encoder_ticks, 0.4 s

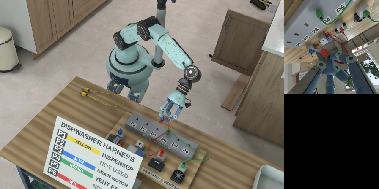R joints -63 35 64 -59 72 60, 457 488 196, 71 -16 -69, 68 39 61, 13, tips 0 28 102, 8 -1 142, -8 -2 142. Torso joints 152. Base. Camera 1374 736 1333, -64 -26 -72, -46 88 9
1331,2447,2773,1377,2867,2728,13,0,28,102,8,-1,142,-8,-2,142,152,0,0,2048

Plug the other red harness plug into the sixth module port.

1272,2548,2698,1246,2763,3022,21,0,28,102,-14,-3,129,13,-3,129,152,0,0,2048
